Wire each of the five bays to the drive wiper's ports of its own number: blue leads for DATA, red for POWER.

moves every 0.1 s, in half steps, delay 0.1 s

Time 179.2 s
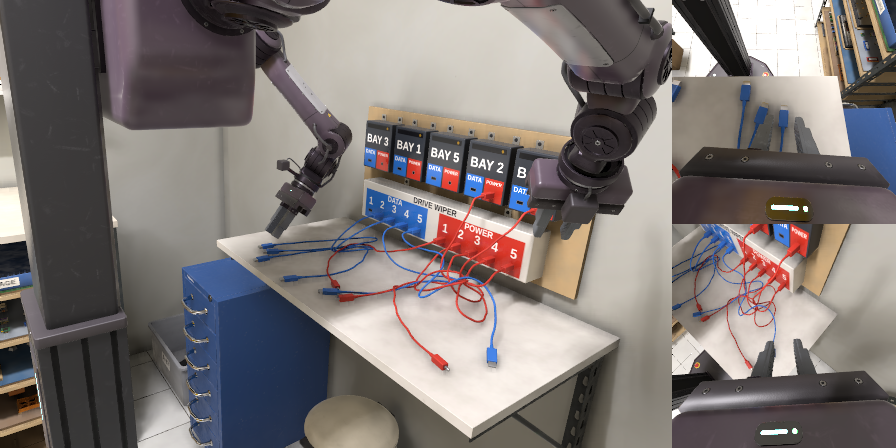C519 R579554420509579561599500486026e517477331 L462605540448579468448500586030e451492545

L491524495e503536490
L494512498
L496502499500500500500
hold
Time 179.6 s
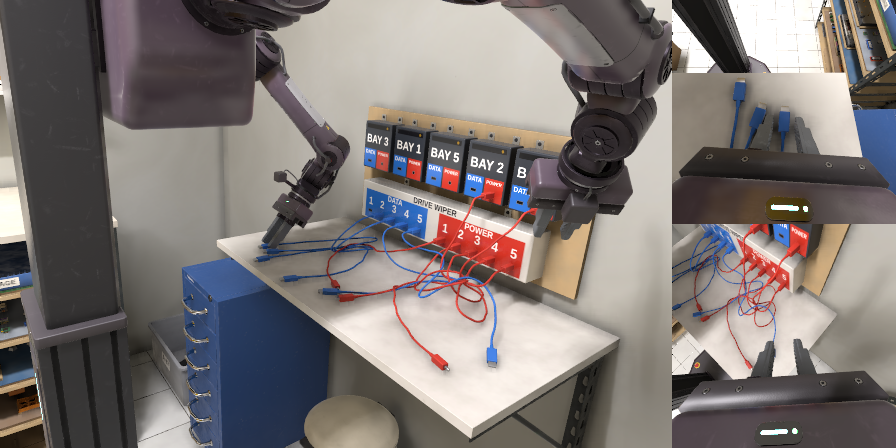C519 R579554420509579561599500486026e517476331 L460611539447579468448500586030e451498543

hold
L496502499500500500470
hold
hold
hold
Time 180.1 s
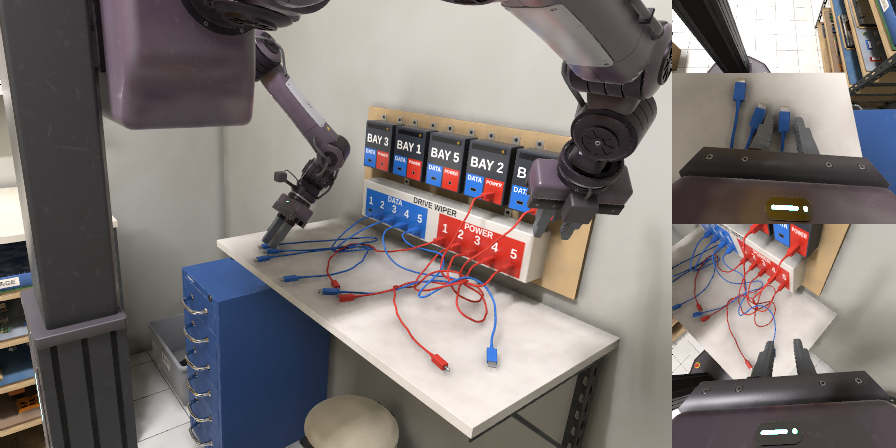C519 R579554420509579561599500486026e517476331 L460611539447579468448500586030e452498542

hold
hold
hold
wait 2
L494486501500498500500
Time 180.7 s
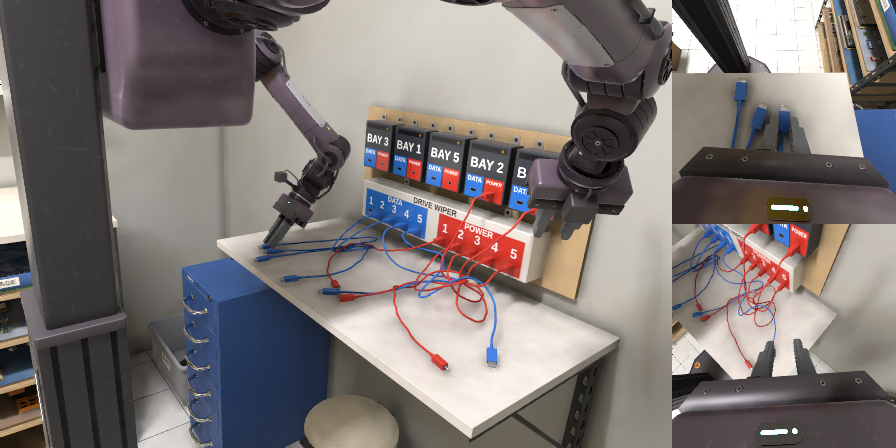C519 R579554420509579561599500486026e517476331 L461611539447579468448500586015e452498542

L496472502500494500500
L506462502500482500500
L513462503500470500500
L519472502500458500500
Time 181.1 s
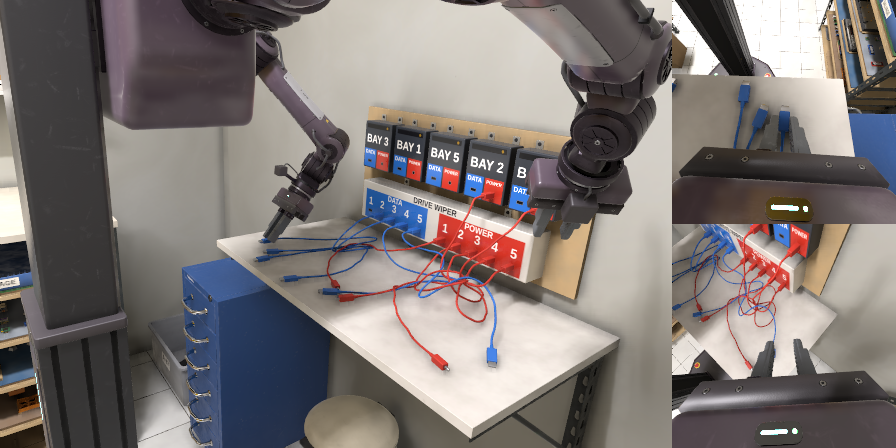C519 R579554420509579561599500486026e517476331 L461606539449579465443500582015e449495545

L522484504500448500500
L524490506500442500500
L525490507500442500500
L525492504498444499500
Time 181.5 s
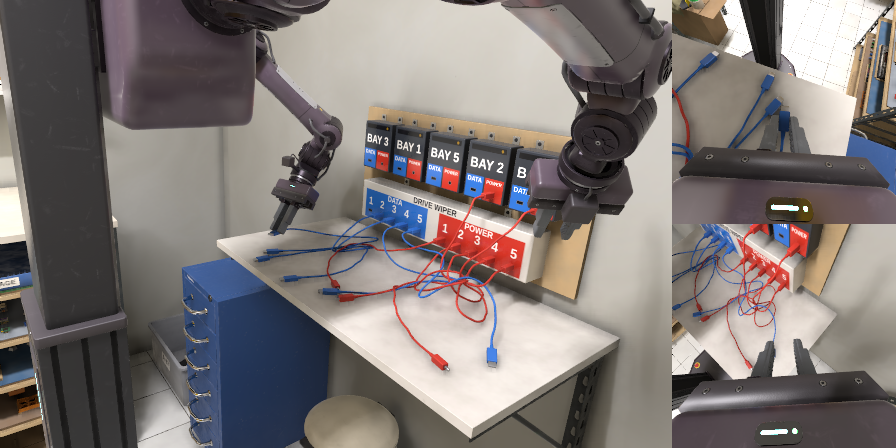C519 R579554420509579561599500486026e517476331 L467601540465579449417499555015e442494550

L525492504498444499500
L525490504500442500500
L526490505500442500500
L526490505501444498500
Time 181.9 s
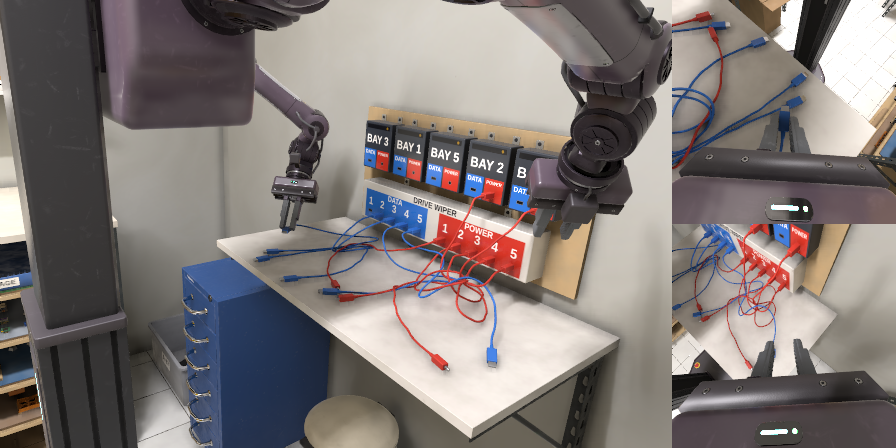C519 R579554420509579561599500486026e517476331 L472600541487578439402500520015e428496554

L526490502501444498500
L528490504498442499500
L526490505498442499500
L525490507500444500500
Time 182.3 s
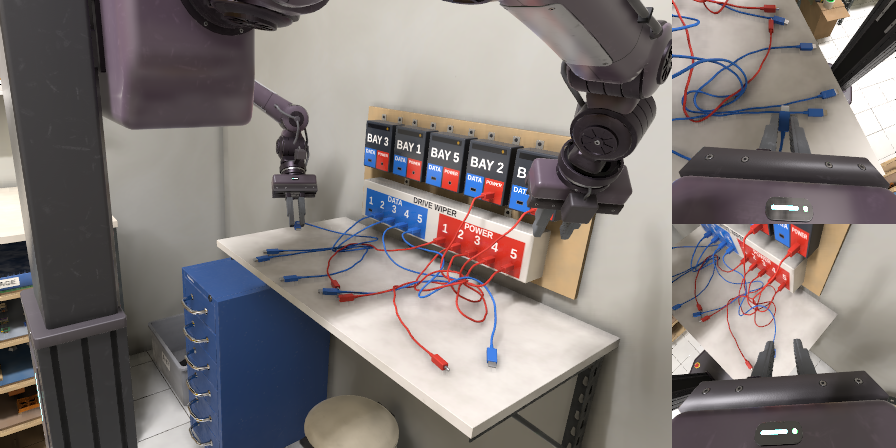C519 R579554420509579561599500486026e517476331 L479598542518578441404500471015e411498556

L526490505500442500500
L528492504501442498500
L526490505501442498500e451496492
L526490505498442499500
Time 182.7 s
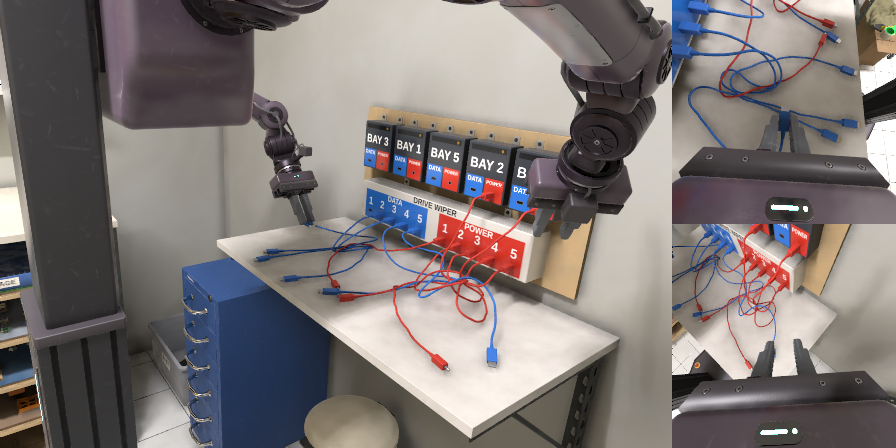C519 R579554420509579561599500486026e518476331 L486596544541579454426500433015e396500554

L528490504498442499500
L528492504500444500500
L526490505500444500500
L526490505501442498500
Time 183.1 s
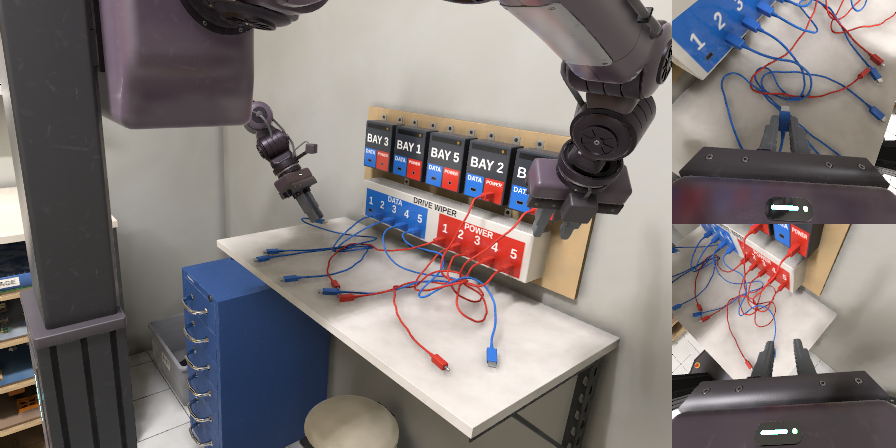C519 R579554420509579561599500486026e518476331 L492594545557578476461500408015e388499553

L525490504501442498500
L528490504500444500500
L526492505500444500500
L526492505500442500500e531526499
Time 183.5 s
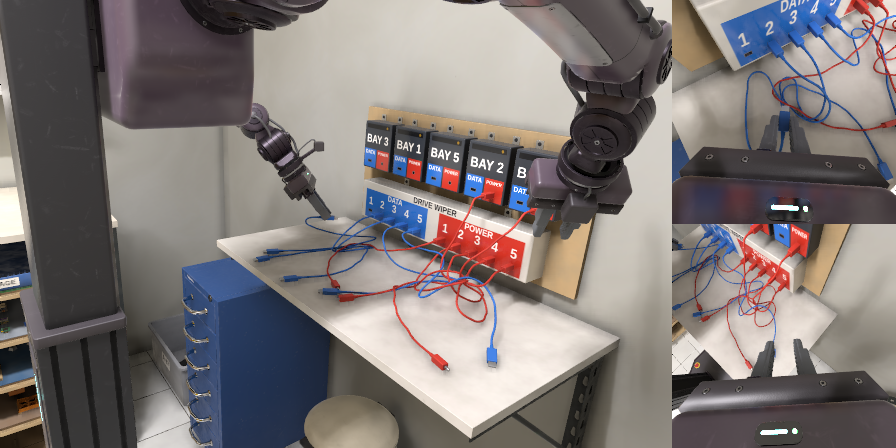C519 R579554420509579561599500486026e518476331 L498592546562578502504500400015e388502551

L526492505500444500500e538528499
L528492506500448500500
L525494510500452500500
L519498508502466501500
